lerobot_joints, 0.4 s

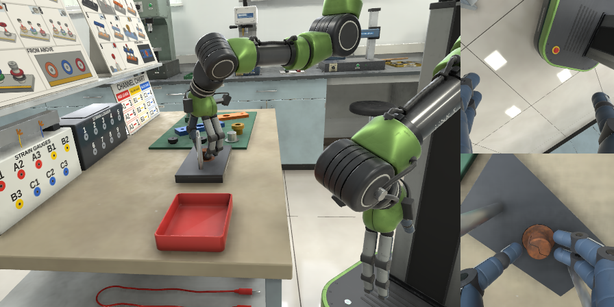R joints 4 10 82 -39 -85 -100, 539 -321 848, 0 0 -100, -13 99 0, 36, tips 0 -26 144, 12 27 146, -12 27 146. L joints -13 27 32 16 -114 25, 418 115 740, -30 7 -95, -94 -19 28, 126, tips 0 75 145, 12 -74 147, -12 -74 147. Torso joints 716. Base. Camera 884 341 1114, -50 -79 -36, -83 55 -5
{"right_j1.pos": 3.7, "right_j2.pos": 10.3, "right_j3.pos": 82.2, "right_j4.pos": -39.3, "right_j5.pos": -84.6, "right_j6.pos": -99.9, "right_grip.pos": 28, "right_thumb_x.pos": 0.0, "right_thumb_y.pos": -26.1, "right_thumb_z.pos": 144.1, "right_index_x.pos": 11.5, "right_index_y.pos": 26.8, "right_index_z.pos": 145.9, "right_middle_x.pos": -11.5, "right_middle_y.pos": 26.9, "right_middle_z.pos": 145.9, "left_j1.pos": -12.9, "left_j2.pos": 27.4, "left_j3.pos": 31.7, "left_j4.pos": 16.0, "left_j5.pos": -113.6, "left_j6.pos": 25.0, "left_grip.pos": 100, "left_thumb_x.pos": 0.0, "left_thumb_y.pos": 75.2, "left_thumb_z.pos": 145.4, "left_index_x.pos": 11.5, "left_index_y.pos": -74.1, "left_index_z.pos": 146.5, "left_middle_x.pos": -11.5, "left_middle_y.pos": -74.1, "left_middle_z.pos": 146.5, "t1.pos": 715.6, "forward.pos": 0.0, "left.pos": 0.0, "turn_left.pos": 0.0}

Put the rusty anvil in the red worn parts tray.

{"right_j1.pos": 3.7, "right_j2.pos": 10.5, "right_j3.pos": 81.7, "right_j4.pos": -39.3, "right_j5.pos": -84.3, "right_j6.pos": -99.6, "right_grip.pos": 25, "right_thumb_x.pos": 0.0, "right_thumb_y.pos": -22.4, "right_thumb_z.pos": 145.4, "right_index_x.pos": 11.5, "right_index_y.pos": 20.6, "right_index_z.pos": 146.8, "right_middle_x.pos": -11.5, "right_middle_y.pos": 20.6, "right_middle_z.pos": 146.8, "left_j1.pos": -12.9, "left_j2.pos": 27.5, "left_j3.pos": 31.7, "left_j4.pos": 16.0, "left_j5.pos": -113.5, "left_j6.pos": 25.0, "left_grip.pos": 100, "left_thumb_x.pos": 0.0, "left_thumb_y.pos": 75.2, "left_thumb_z.pos": 145.4, "left_index_x.pos": 11.5, "left_index_y.pos": -74.1, "left_index_z.pos": 146.5, "left_middle_x.pos": -11.5, "left_middle_y.pos": -74.1, "left_middle_z.pos": 146.5, "t1.pos": 715.6, "forward.pos": 0.2, "left.pos": -0.1, "turn_left.pos": 0.0}
